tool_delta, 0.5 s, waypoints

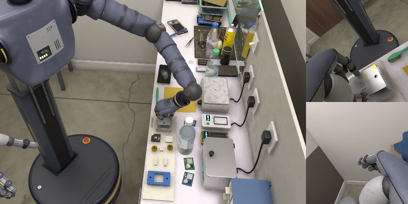R -290 597 350, 83 54 -13, -13 -3 -99, 96, tips 15 -12 123, 21 106 124, 4 106 125, -13 107 122, -28 104 102. L 56 1027 858, 0 100 8, 100 0 -8, 20, tips 15 -22 124, 16 -71 126, 7 -44 65, -10 -42 57, -21 -41 52. Base. Camera 1097, 0 74 68, 100 -1 0

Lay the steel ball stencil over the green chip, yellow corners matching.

R500500500 L499500508500500500485t500494499i500506499m500500500r500500500l501500500 B500500500
